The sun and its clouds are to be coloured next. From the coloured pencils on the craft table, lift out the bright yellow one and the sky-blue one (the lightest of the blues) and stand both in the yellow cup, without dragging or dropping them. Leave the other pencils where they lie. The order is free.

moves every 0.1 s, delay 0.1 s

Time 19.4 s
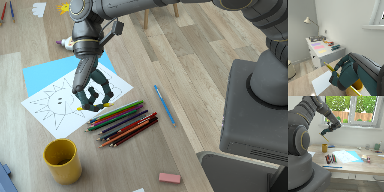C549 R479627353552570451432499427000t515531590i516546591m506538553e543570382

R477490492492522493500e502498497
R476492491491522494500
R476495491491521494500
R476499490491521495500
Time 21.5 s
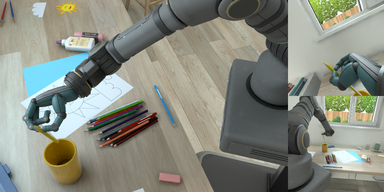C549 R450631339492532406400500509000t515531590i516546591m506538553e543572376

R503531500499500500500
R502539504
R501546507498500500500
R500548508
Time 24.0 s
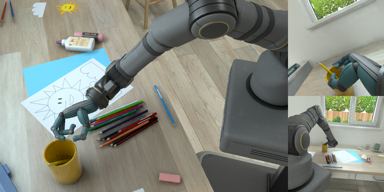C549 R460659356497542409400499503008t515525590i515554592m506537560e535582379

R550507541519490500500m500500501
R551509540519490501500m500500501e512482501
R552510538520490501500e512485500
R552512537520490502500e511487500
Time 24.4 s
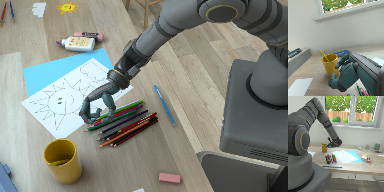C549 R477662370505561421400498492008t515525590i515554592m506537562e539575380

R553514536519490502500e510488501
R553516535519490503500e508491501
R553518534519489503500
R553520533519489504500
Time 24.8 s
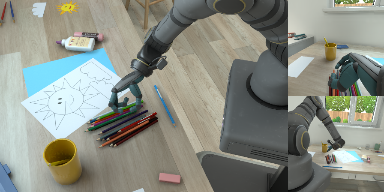C549 R495668383511577437402498481008t515525590i515554592m506537562e542572381

R552522531519490505500
R550525528519491505500
R544527523517492505500
R536528518514493504500e486515500
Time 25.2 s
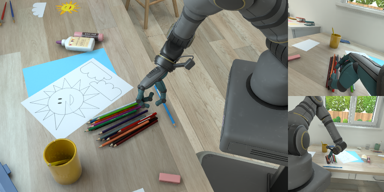C549 R512676394511589457405497470008t515525590i515554592m506537562e542572382

R525526511509495502500e484519500
R515523506505497501500
R507515502
hold
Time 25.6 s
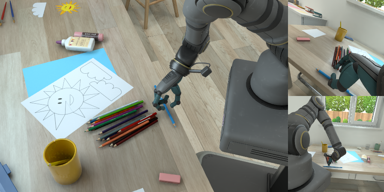C549 R520684398510594467407498464008t515525590i515554592m506537562e537578382

hold
R500500501
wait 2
R500505500
R500510499
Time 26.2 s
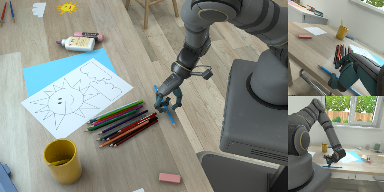C549 R521686398510594467407498464008t515525590i515554592m506537562e536579382

R500512499
R500511499500499499500
R500508500
R500506500
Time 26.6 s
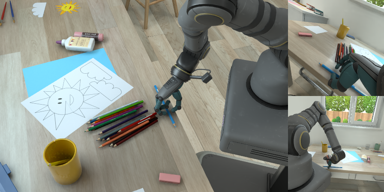C549 R521689398511594467407498463008t515525590i515554592m506537562e534582383

hold
hold
hold
Rt500502500i500497500
R501501501t500505500i500495500
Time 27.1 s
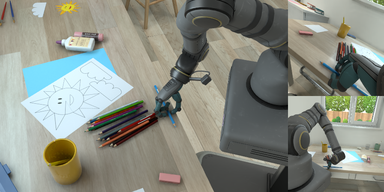C549 R521691398511594467407499463008t515525590i515554592m506537562e534583383

hold
Ri501495500
R500500501i501495500
Ri500495500
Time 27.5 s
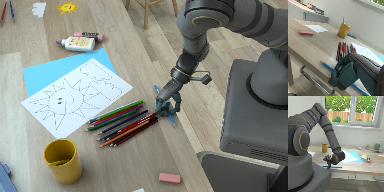C549 R521691398511594468407499463000t515529590i516547592m506537562e533583383

Rt499502501i500495500
Rt500499500i500499499
Rt500502499i501498498m500500498
Rt500502498m500500497
Rt500504498i501496498
Ri500497499m500500497
R500500500t500503499m500500497
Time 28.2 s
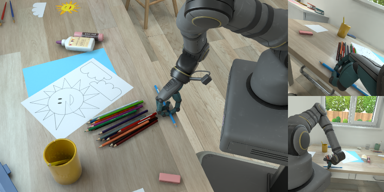C549 R521691398511594468407499463000t515530590i516545591m506537559e533583383

R500498500t500502500i500498500
R500493500
R500485500
R499476500499500500500t500502499
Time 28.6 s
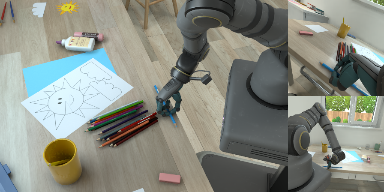C549 R521689398512594468407499463000t515530590i516545592m506537557e535581383

R498467499496501498500
R495458497491502496500
R490450494485502495500e526470502
R484444489481503494500e527472503
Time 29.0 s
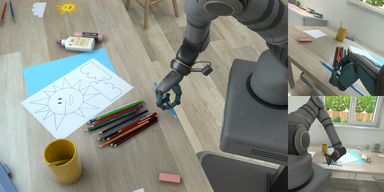C549 R520678397513592462407499464000t515530590i516545592m506537557e542571383

R477444484479503493500e525477502
R470446480479503492500t500504498i500497498e521482502
R464450476479503492500i500496498m500500499e514489501
R460454472478503493500t500505498i501496498e507495500
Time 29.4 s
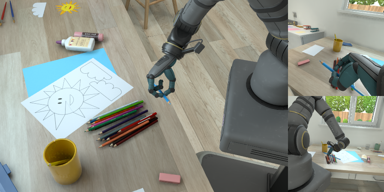C549 R512659390519579441405499468000t515530590i516545592m506537557e550564384

R456459469478503494500m500500498e499500499
R454464467478503494500i501495498m500500498e493505498
R452468466478504494500m500500498e489509498
R451471465477504494500i501495497m500501498e486513498
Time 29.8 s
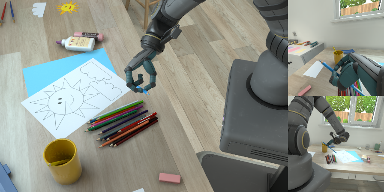C549 R498645379523560424404499471000t515530590i516545592m506537555e549565383

R449474464477504494500e483516498
R448477463477504495500e481519498
R447481463478504495500e479521497
R447484463478505495500e478524498
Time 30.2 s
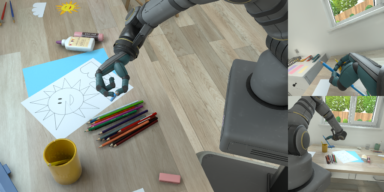C549 R481635366523537410403500475000t515530590i517545592m506538553e543571382

R447487462478505495500e477527498
R447490463478505496500e477531499
R450493465479505496500e478533499
R455496469481504497500
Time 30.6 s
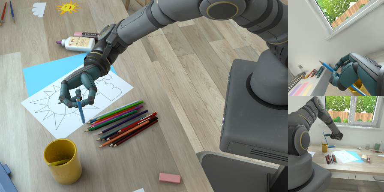C549 R463630352521512403402500479000t515530590i517544592m506538553e535580381

R463498474484504497500
R470499480488504498500
R480500487492503499500
R489501494495502499500
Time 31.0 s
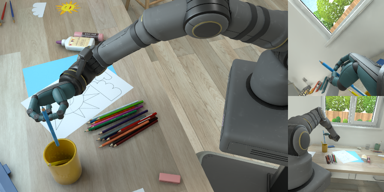C549 R451628343518494402402500482000t515530590i517544592m506538553e530589381

Rt501504498i500496497
R499500500t501503499i500497499m500500501
Ri500498499m500499502
Rm500499503
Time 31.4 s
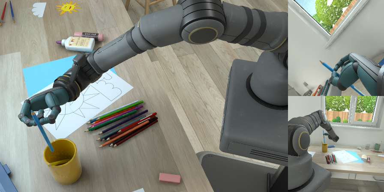C549 R449628342517491402401500483000t515530590i516545592m506538553e530591382

R500501501
R498508502502500501500
R496517503504500501500
R496529502505500501500
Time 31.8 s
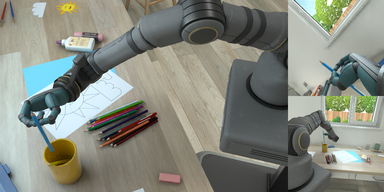C549 R448630342517492402401500483000t515530591i516545592m506537556e529592382

R498539501506500501500
R499546499506500501500e492529498
R500548500506500501500e493530499
R500544501e494531499
